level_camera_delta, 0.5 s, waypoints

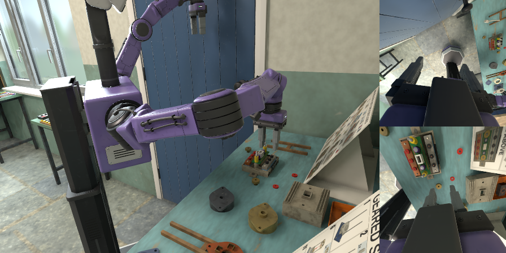R 236 400 774, 0 100 0, 82 0 -58, 36. L 39 40 1317, 0 100 0, 34 0 -94, 94. Base. Camera 543, -3 37 93, 100 8 0

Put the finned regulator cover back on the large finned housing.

R568515348500500500500 L500500500500500500500 B500500500
